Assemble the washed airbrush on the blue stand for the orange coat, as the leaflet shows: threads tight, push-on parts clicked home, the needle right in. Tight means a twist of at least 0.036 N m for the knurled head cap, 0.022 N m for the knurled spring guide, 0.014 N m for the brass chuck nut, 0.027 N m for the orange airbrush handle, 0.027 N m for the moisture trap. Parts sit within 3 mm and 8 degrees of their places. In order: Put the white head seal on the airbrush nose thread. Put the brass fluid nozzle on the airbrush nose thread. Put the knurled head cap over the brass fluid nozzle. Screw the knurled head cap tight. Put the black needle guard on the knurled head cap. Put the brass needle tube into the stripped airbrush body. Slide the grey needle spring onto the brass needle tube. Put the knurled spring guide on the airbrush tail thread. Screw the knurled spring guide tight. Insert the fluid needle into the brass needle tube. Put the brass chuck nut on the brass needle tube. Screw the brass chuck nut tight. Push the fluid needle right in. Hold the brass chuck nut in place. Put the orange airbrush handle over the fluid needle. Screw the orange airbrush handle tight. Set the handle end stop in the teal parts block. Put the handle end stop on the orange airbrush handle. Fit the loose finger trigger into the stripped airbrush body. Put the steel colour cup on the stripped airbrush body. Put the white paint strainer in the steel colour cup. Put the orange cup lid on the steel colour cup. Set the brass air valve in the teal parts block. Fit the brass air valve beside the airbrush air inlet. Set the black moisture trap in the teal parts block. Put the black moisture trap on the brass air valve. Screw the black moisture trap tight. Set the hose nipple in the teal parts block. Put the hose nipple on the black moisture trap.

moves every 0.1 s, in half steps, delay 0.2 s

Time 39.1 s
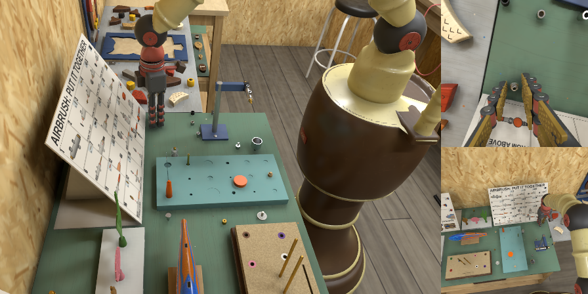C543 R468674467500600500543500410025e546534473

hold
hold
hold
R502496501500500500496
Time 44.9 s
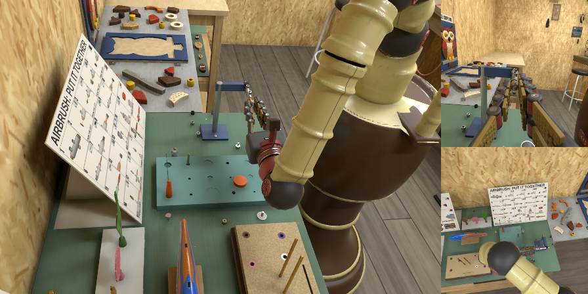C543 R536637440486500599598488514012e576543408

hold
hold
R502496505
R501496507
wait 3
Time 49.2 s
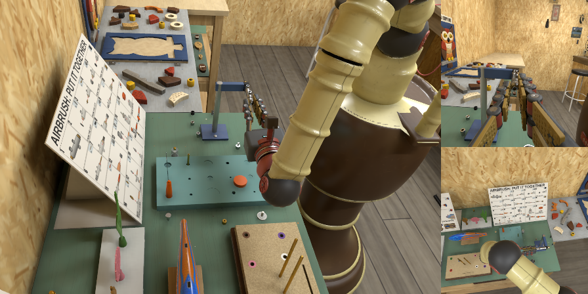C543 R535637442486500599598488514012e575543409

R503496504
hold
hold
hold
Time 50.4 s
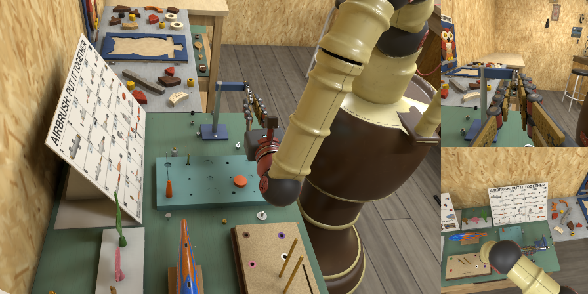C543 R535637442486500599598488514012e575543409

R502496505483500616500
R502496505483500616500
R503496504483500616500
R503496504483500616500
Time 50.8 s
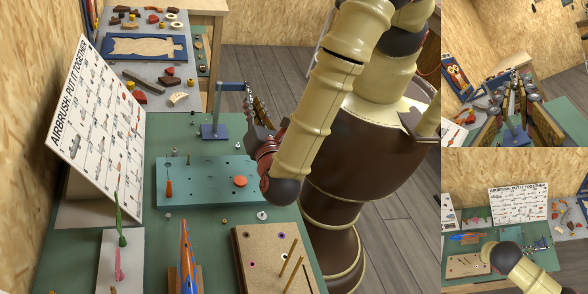C543 R535637442486500599588546513012e576543410

R503498504483500616500
R503498504483500618500
R503498504483500618500
R503498504482500615500
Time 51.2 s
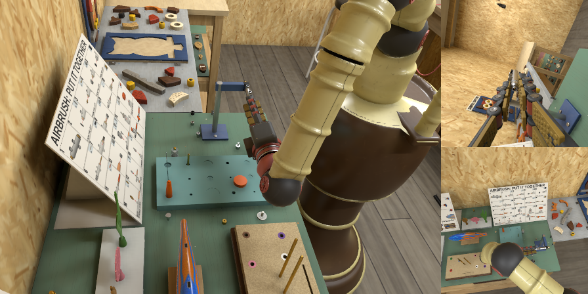C543 R535637442486499599526596504012e577544411

R503498504482500615500
R501498503481500617500
R501498503483500618500
R501498503483500616500
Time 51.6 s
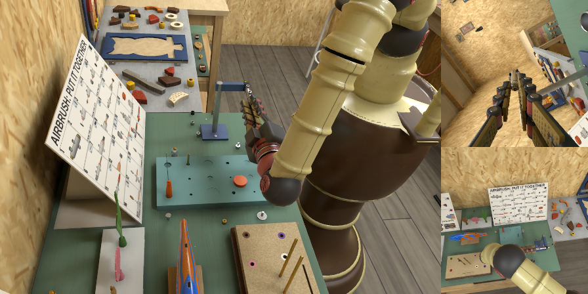C543 R535636442486500599448585493012e578545413

R501498503483500616500
R501498503484498610514
R501498503489498572509
hold
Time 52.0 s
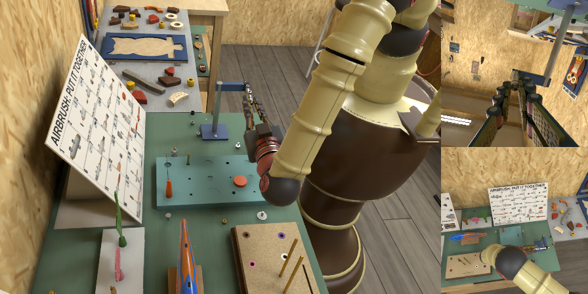C543 R535637442487499599403519487012e579546414

hold
hold
R503496504500500500500
R504496502501500494500
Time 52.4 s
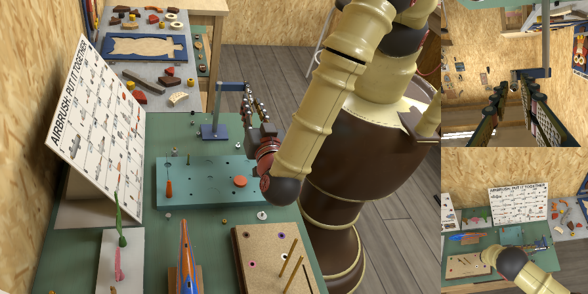C543 R535637442486500599401497486021e580547415

R504496502506500454500
R504496502512500413500
R501496503515500388500
R501496503517500384500
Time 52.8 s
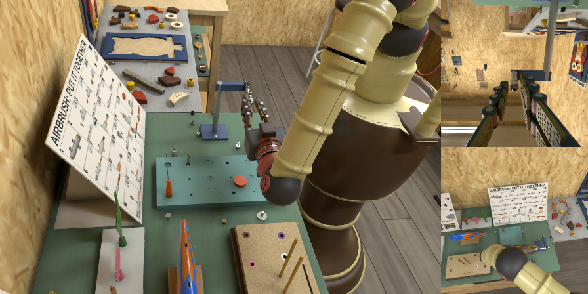C543 R535637442486500599403518486021e580546415

R501496503517500384500
R503498504517500382500
R502496501516500381500
R502498501515500383500
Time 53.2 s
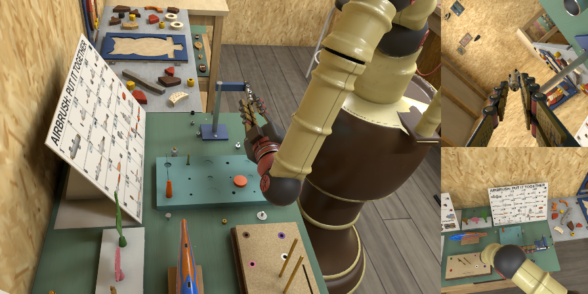C543 R535637442486500599446584492021e578545413

R501498503517500384500
R501498503517500384500
R501496503517500382500
R501496503517500384500
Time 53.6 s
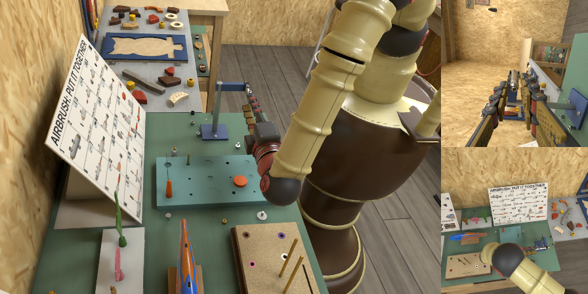C543 R535637442486500599525597504021e577544412

R501496503517500384500
R501498503515500383500
R504498502516500381500
R502498501515500383500
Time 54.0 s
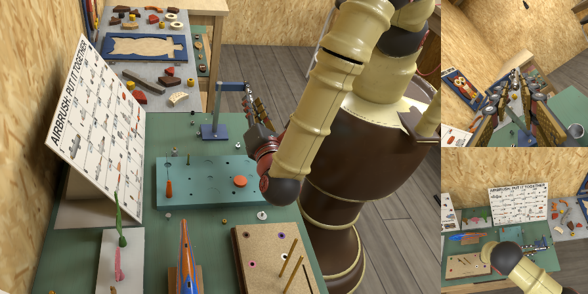C543 R535637442486500599587547512021e576543410

R503498504517500384500
R503498504517498384500
R503496504517498382500
R504496502516500381500
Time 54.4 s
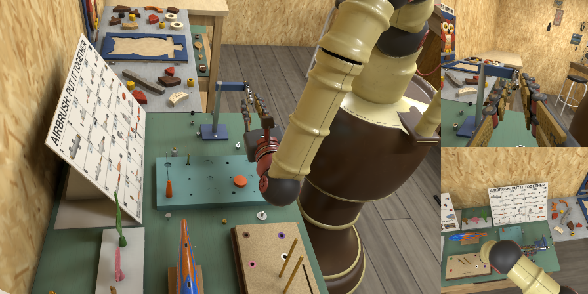C543 R535637442486500599593467513021e575543409

R502498501515500383500
R501498503517500384500
R503496504517500384500
R503496504517500382500
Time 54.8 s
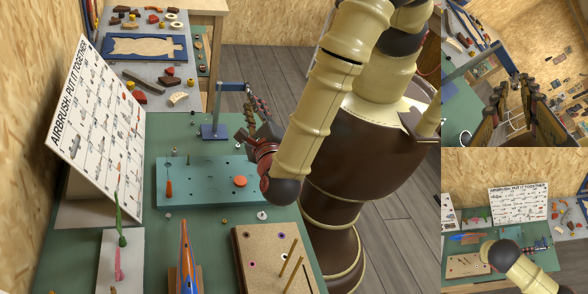C543 R535637442486500599538408506021e575542408

R504496502515500383500
R504496502515500383500
R502496501515500383500
R503496504516500390488
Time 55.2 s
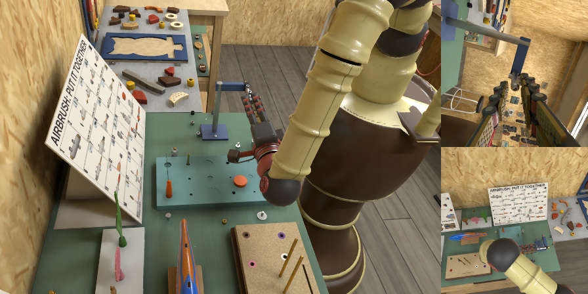C543 R535637442486500599459409494021e574542408

R503498504511500428500
hold
R502496501500500496500
hold
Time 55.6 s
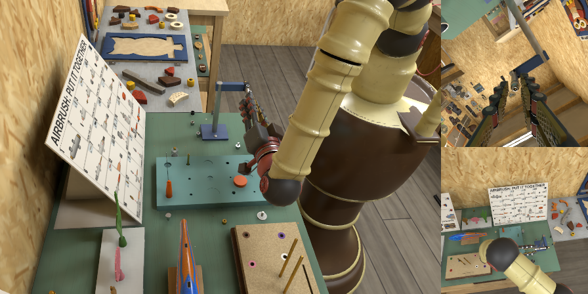C543 R535637442486500599414451488021e573541407

hold
hold
hold
R501496503500500500496
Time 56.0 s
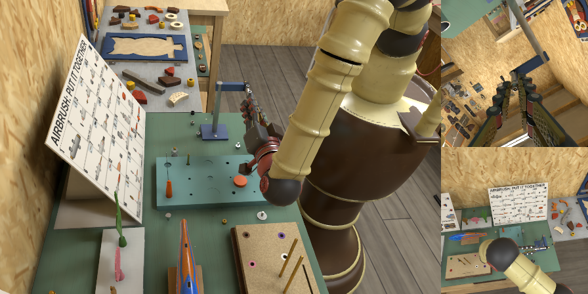C543 R535637442486500599413451488012e574541407

hold
hold
R501496503494500546500
R501496503488500592500
